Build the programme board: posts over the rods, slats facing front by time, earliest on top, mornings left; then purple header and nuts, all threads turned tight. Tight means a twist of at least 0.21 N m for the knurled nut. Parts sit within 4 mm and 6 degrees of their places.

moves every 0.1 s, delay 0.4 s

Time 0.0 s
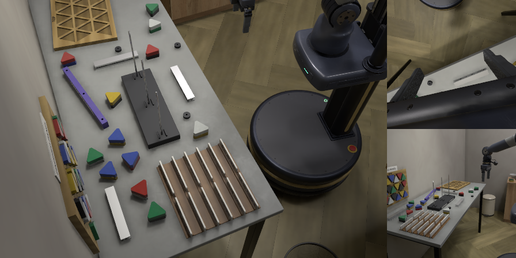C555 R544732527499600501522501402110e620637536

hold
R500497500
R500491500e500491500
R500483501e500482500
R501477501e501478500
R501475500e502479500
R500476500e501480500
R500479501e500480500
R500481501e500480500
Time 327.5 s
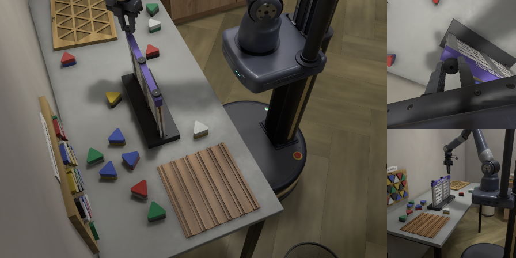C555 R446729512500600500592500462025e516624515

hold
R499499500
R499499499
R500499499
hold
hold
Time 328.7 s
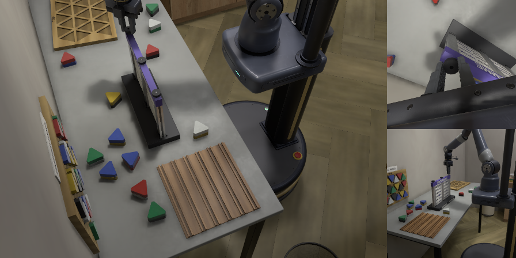C555 R446730512500600500592500462025e516624514

R500502500500537500500
R500502500500548500500
R500502500500554500500
R500502500500554500500
R500502500500555500500
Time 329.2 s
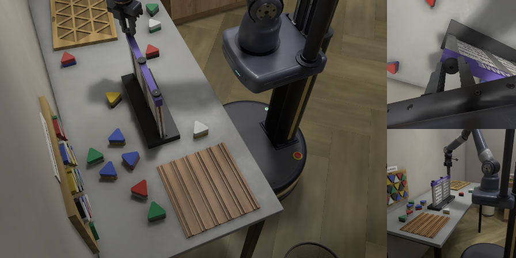C555 R446731512500600500585500447025e515624514

R500502500500554500500
R500502500500553499500
R500502500500554499500
R500502501500554499500
R500501501500555499500
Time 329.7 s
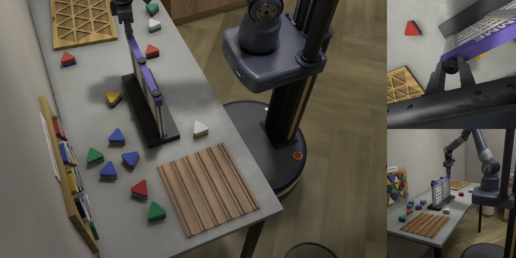C555 R446731512500600500505500400025e515624514

R500501501501555499500
R500501501501554499500
R500501501500555499500
R500501501500555499500
R500501501501554499500
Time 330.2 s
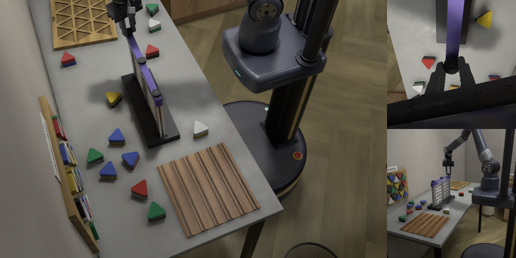C555 R446731512500600500419500442025e515624515

R500501501501553499500
R500501501500555499500
R500501501500553499500
R500501501500544499500
R500501500500531499500
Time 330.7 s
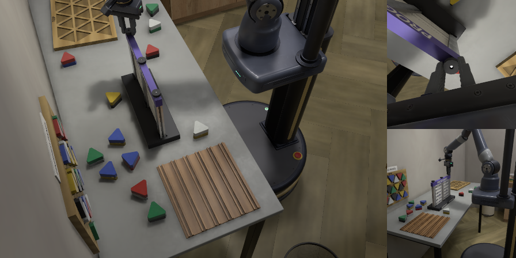C555 R446731512499600500407499536025e515624514

R500501500500517499500
hold
hold
R500500500500500500500
hold
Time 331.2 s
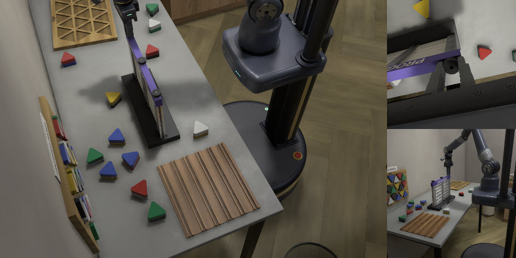C555 R446731512499600500464499593025e515624514

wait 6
R500500500500499500511
R501500500500492499500
R501501501500483499500
R501501501500467500500
R501500501499452500500
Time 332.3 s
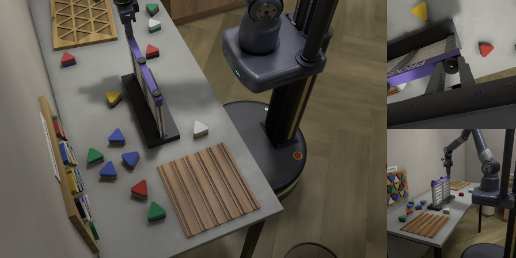C555 R446731512499600500469499595025e515624514

R501499500499446500500
R500499500500445501500
R500500500500444501500
R501500500500445500500
R501500501499444500500
